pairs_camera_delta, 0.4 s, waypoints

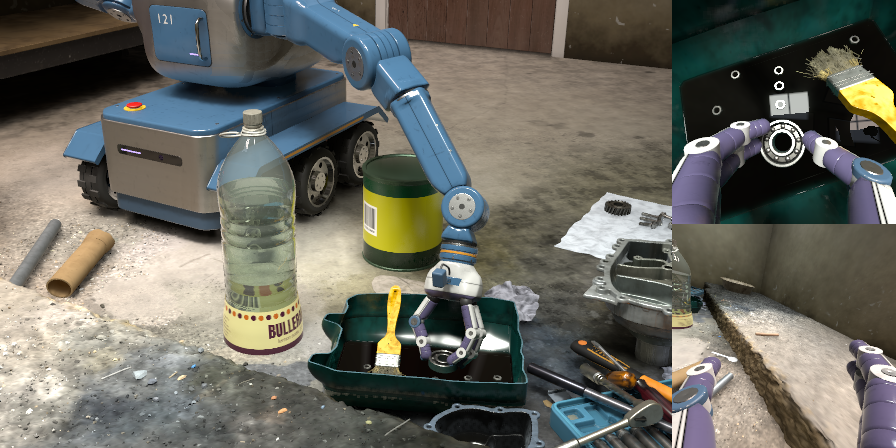R -816 -196 1643, 31 46 -83, -89 -16 -42, 126, tips 0 -75 146, 12 74 147, -12 74 147. L 169 207 1326, -17 98 -8, -86 -11 50, 36, tips 0 27 145, 12 -22 145, -12 -30 147. Camera 748, -1 -92 -40

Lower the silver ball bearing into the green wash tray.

R: position x=+0 y=+0 z=+0 | L: position x=+0 y=+8 z=+3 rotation rx=-0.1 ry=+0.3 rz=+0.3 grip=-14 thumb thumb_x=+0 thumb_y=-15 thumb_z=-4 index index_x=+0 index_y=+7 index_z=-2 middle middle_x=+0 middle_y=+18 middle_z=-4
